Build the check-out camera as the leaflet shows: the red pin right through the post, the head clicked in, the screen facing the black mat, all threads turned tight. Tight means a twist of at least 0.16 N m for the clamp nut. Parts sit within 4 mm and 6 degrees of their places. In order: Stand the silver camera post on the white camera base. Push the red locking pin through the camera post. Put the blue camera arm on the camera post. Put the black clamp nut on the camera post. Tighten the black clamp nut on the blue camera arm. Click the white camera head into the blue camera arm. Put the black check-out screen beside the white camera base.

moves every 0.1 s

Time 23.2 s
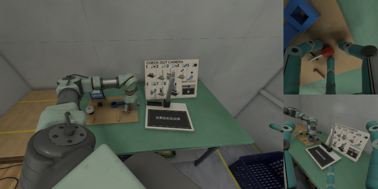C542 R617562296430491570564535568142t500418647i571541647m429541647e622601205 L480642372496600500600504507037t500526646i523486647m476486647e419573344 E541541

Lt500489502i493504500m507504500
hold
Lt500487500
Lt500491499
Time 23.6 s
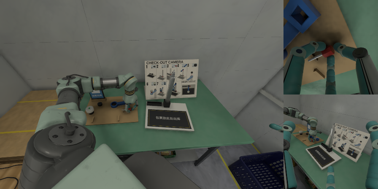C542 R617562296430491570564535568142t500418647i571541647m429541647e622601205 L480642372496600500600504507020t500514648i517490647m482490647e419573344 E541541

hold
Lm502501499
Lt500498499i498501499m503502499
Lt500498498i497502499m504502498
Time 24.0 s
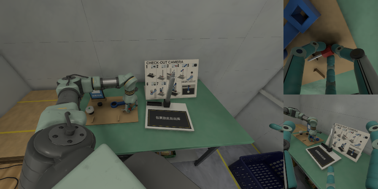C542 R617562296430491570564535568142t500418647i571541647m429541647e622601205 L480642373496600500600504507017t500510647i517490647m483490647e419573344 E541541

Lt500497497i496502498m504502498
Li496503498m504502498
Li495503498
Lt500497499
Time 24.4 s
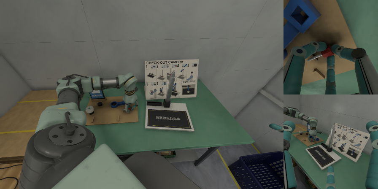C542 R617562296430491570564535568142t500418647i571541647m429541647e622601205 L480642373496600500600504507016t500510646i517491646m484491646e419573344 E541541

Lt500497500i495502498
Lt500497501m503501499
L500498499
L500491499
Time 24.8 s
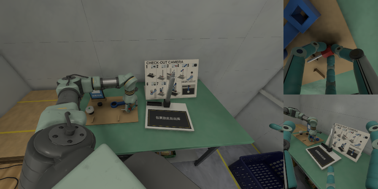C542 R617562296430491570564535568142t500418647i571541647m429541647e622601205 L480642373496600500600504507016t500510648i516491646m483491647e419573344 E541541

L500484499
L500478499
L500477499
L500482499
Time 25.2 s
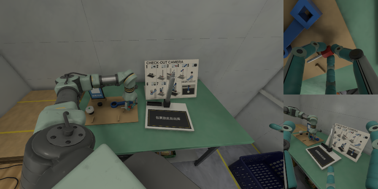C542 R617562296430491570564535568142t500418647i571541647m429541647e622601205 L480636373496600500600504507016t500509648i516491646m483490647e418571344 E541541

hold
hold
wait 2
L505497498501500500500
L512494497503501500500
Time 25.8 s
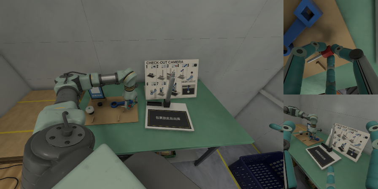C542 R617562296430491570564535568142t500418647i571541647m429541647e622601205 L480634373496600500600504507016t500509648i516491646m483490647e418570344 E541541

L524491494506502499500
L535487493510502499500
L548484490513503498500
L557481489515503498500
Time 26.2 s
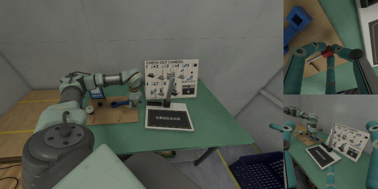C542 R617562296430491570564535568142t500418647i571541647m429541647e622601205 L490631371497600508600503505016t500509648i516491646m483490647e424571347 E541541

L564479488517504497500
L567478488517504497500e556499519
L568479487518504497500e561489519
L568482487518504498500e567480518
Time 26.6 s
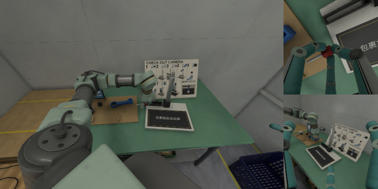C541 R614562299430491570564535568142t500418647i571541647m429541647e619601208 L507625372500596526600499501016t500509648i516491646m483490647e436571356 E541541

L568486487518504498500e572474515
L568491487518504498500e574471511
L568497488519504498500e580469505
L568501488519504498500e584472498
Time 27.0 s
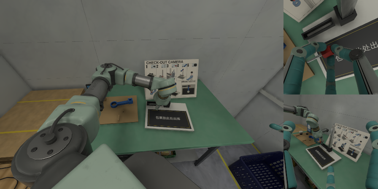C541 R614562299430491570564535568142t500418647i571541647m429541647e618601208 L528622369503590544600498497016t500509648i516491646m483490647e458562360 E541541

L568503488519504498500e587472491
L568505489518504499500e588474484
L565507492517504499500e583480478
L560510499515503499500e573487475
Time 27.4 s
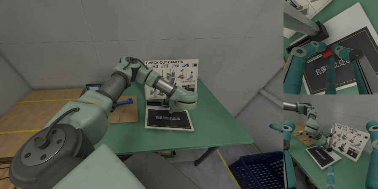C541 R613562299430491570564535568142t500418647i571541647m429541647e618601208 L550624366506579561600498492016t500509648i516491646m483490647e485554356 E541541

L551514509512503499500e559496476
L541518519509502499500e545502479
L529520528e531505485
L519521534e519511490
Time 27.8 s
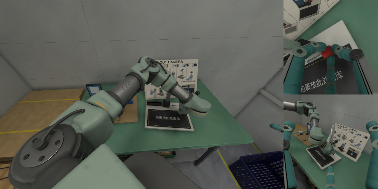C541 R613562299430491570564535568142t500418647i571541647m429541647e618601208 L565629371508571570599499490016t500509648i516491646m483490647e501552350 E541541

L509519533
L502516529
L498511521
L495507514
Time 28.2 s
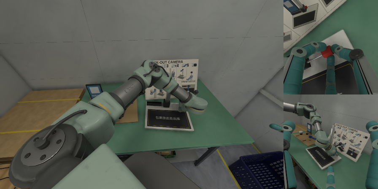C541 R613562299430491570564535568142t500418647i571541647m429541647e618601208 L567635381508571570599499490016t500509648i516491646m483490647e503556349 E541541

hold
hold
L498499501
hold
hold
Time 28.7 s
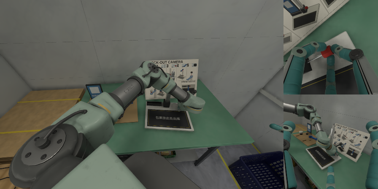C541 R613562299430491570564535568142t500418647i571541647m429541647e618601208 L567636383509571570599498489016t500509648i516491646m483490647e502557349 E541541

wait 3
L498499499
hold
L498499500
hold
hold
L497498500
L496498500
L493498500
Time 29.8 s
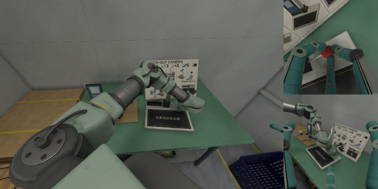C541 R613562299430491570564535568142t500418647i571541647m429541647e618601208 L566636383509571570599498489016t500509648i516491646m483490647e501557350 E541541

L491498501
L488498501
L487498501
L488499500
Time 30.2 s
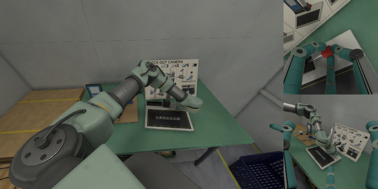C541 R613562299430491570564535568142t500418647i571541647m429541647e618601208 L564636383509571570599498489016t500509648i516491646m483490647e499556351 E541541

L490499500
hold
hold
hold
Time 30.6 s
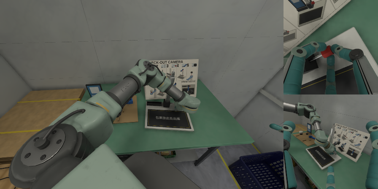C541 R613562299430491570564535568142t500418647i571541647m429541647e618601208 L561636383509571570599498489016t500509648i516491646m483490647e497556352 E541541

hold
L494498500
L489499500
L483499501501500501500
L479499501
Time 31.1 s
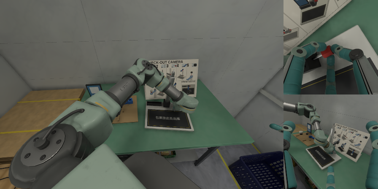C541 R613562299430491570564535568142t500418647i571541647m429541647e618601208 L558636383508571570599499489016t500509648i516491646m483490647e495555353 E541541

L478499502501498503500
L478499502500496504500
L483499501500494506500
L488499500500494506500
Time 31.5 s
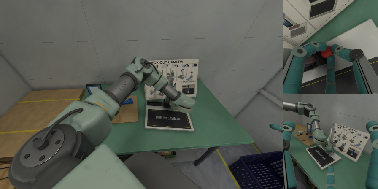C541 R613562299430491570564535568142t500418647i571541647m429541647e618601208 L553636384503571571600503493015t500509648i516492646m483491647e493554354 E541541

L493499499500495505500
L494499500t500502498i501496501m501499500
L495499500t500503497i501494501m501498500
Lt500503496i501492501m502497500
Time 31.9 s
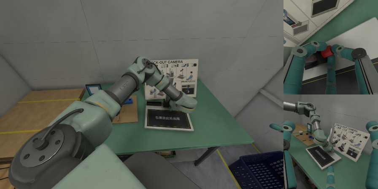C541 R613562299430491570564535568142t500418647i571541647m429541647e618601208 L551636384498571571600507496017t500511645i517492647m483492646e495554353 E541541

Lt500501498i500491501m502495500
Lt500499501i499490501m503494500
Li500496500m501497500
Lt500500501i500502499m500501500
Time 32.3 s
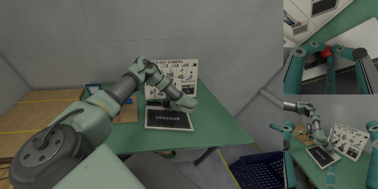C541 R613562299430491570564535568142t500418647i571541647m429541647e618601208 L551636384498571571600507496017t500511645i518489647m483491647e495554352 E541541

Lt500502499i501502499m498500500
Lt500504499i503499500m497499500
Lt500505499i504496500m496497500
Lt500511501i508492501m492493501
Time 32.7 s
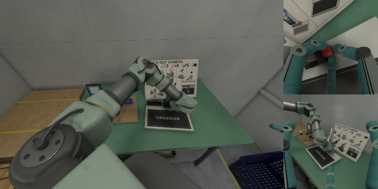C541 R613562299430491570564535568142t500418647i571541647m429541647e618601208 L551636384498570571600507496022t500515644i519493646m481492646e495554352 E541541

Lt500518501i515487500m485488500
Lt500516502i516485500m484487500
Li514486499m486487499
Lt500504501i510487499m490489500
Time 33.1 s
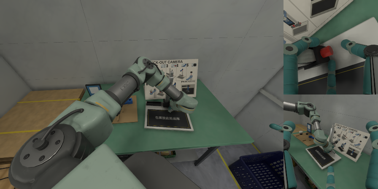C541 R613562299430491570564535568142t500418647i571541647m429541647e617601208 L552636384498570571600508496054t500533646i534485646m468484645e495554352 E541541

L493498500i506489499m493490500
L494495497t500501500i504489500m495491502
L495490491i502490500m496491502
L497483483i500491501
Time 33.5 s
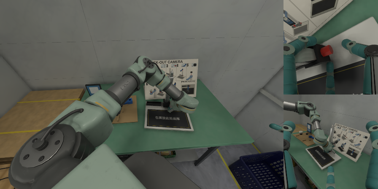C542 R613562299430491570564535568142t500418647i571541647m429541647e617601208 L552635383497571571600508496062t500534647i537482646m464477646e496553352 E541541

L498474472i498491500m502501501
L499466463i497492500m507507500
L496460460501501498500i496494500m507508500
L490458463500503499500i496496500
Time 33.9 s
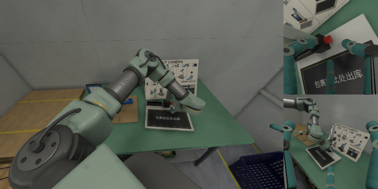C541 R613562299430491570564535568142t500418647i571541647m429541647e618601208 L552625372498570571600507496059t500534647i533474646m469481647e498545351 E541541

L481458475499507501500i497503501
L469461490498510503500i497508500
L458463506498514504500i498508500
L449465519498517504500i498505500
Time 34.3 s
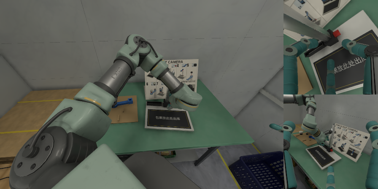C541 R613562299430491570564535568142t500418647i571541647m429541647e618601208 L543613369504571570598510484053t500534647i531482647m470483647e490533353 E541541

L444466527499520505500
L441467530499521505500
L441468531500521505500
L441469531500521505500e396499498
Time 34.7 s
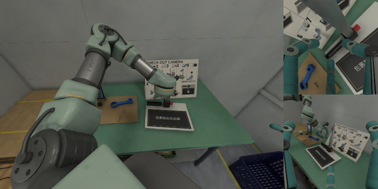C541 R613562299430491570564535568142t500418647i571541647m429541647e618601208 L526603378516573567591514462052t500534647i529483647m470483647e462526356 E541541

L441474529499521506500e394517493
L441481527497521508500e399527487
L440493523493520510500e411535483
L440505520490520513500e428535481
